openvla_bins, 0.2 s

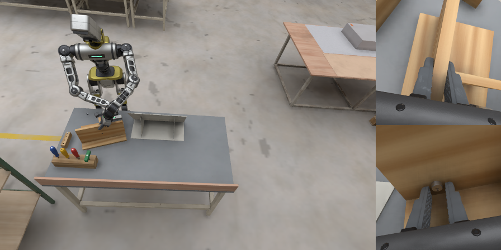R -550 48 1661, 25 95 -16, -94 20 -27, 21. L -631 15 1524, -64 61 48, -33 -77 55, 16. Base. Camera 1437, 10 -60 -79

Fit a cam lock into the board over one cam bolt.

129 128 128 128 128 128 63 128 128 128 128 128 128 2 128 128 128
